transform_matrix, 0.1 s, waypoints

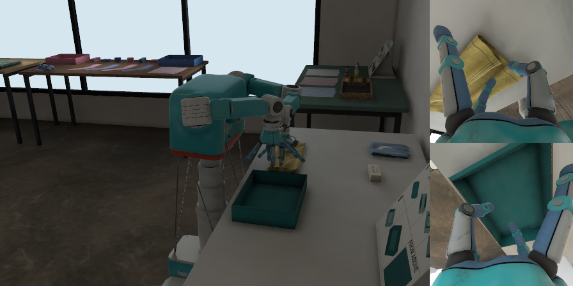R 375 -345 145, -1 -1 -100, 40 -91 0, 40, tips 0 -27 123, 96 0 108, 0 26 123, -93 0 111. L 369 -103 45, 0 1 -100, 6 -100 -1, 33, tips 0 23 123, 90 0 114, 0 -23 123, -96 0 108. Base. Camera 699 -1791 781, -33 88 -35, 94 34 -4
right matrix: 0.914 0.405 -0.005 0.375 0.405 -0.914 -0.006 -0.345 -0.008 0.004 -1.000 0.145; gripper: 0.040; thumb: 0.000 -0.027 0.123; index: 0.096 0.000 0.108; middle: 0.000 0.026 0.123; ring: -0.093 0.000 0.111
left matrix: 0.998 0.061 -0.005 0.369 0.061 -0.998 0.008 -0.103 -0.004 -0.009 -1.000 0.045; gripper: 0.033; thumb: 0.000 0.023 0.123; index: 0.090 0.000 0.114; middle: 0.000 -0.023 0.123; ring: -0.096 0.000 0.108
base: 0.000 0.000 0.000

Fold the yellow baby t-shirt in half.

right matrix: 0.914 0.405 -0.005 0.375 0.405 -0.914 -0.006 -0.346 -0.008 0.004 -1.000 0.145; index: 0.096 0.000 0.109; middle: 0.000 0.028 0.123; ring: -0.096 0.000 0.109
left matrix: 0.997 0.081 -0.004 0.368 0.081 -0.997 0.003 -0.103 -0.003 -0.003 -1.000 0.035; gripper: 0.034; index: 0.094 0.000 0.110
base: 0.000 0.000 -0.001
